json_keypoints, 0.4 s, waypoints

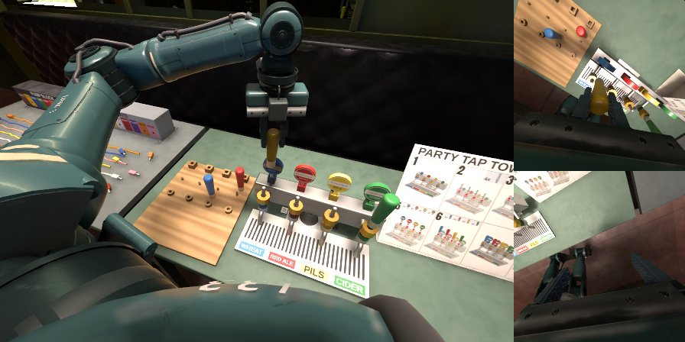R 309 -368 384, 0 0 -100, 0 -100 0, 110. L 434 207 306, 0 1 -100, 56 -83 0, 29. Base. Head 32 45. Camera 99 43 584, 60 37 -71, 52 -85 0
{"right": {"points": [309.3, -367.7, 504.0, 309.3, -302.9, 383.9, 309.4, -432.9, 384.0]}, "left": {"points": [433.5, 206.5, 426.1, 447.0, 186.9, 306.0, 420.0, 227.3, 306.2]}, "base": [0.0, 0.0, 0.000], "head": [0.551, 0.786]}

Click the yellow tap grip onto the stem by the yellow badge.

{"right": {"points": [309.0, -368.0, 503.9, 309.0, -303.0, 383.9, 309.0, -433.0, 383.9]}, "left": {"points": [431.6, 57.0, 441.3, 437.7, 48.5, 321.3, 425.9, 66.0, 321.3]}, "base": [-0.2, -0.1, 0.000], "head": [0.550, 0.786]}
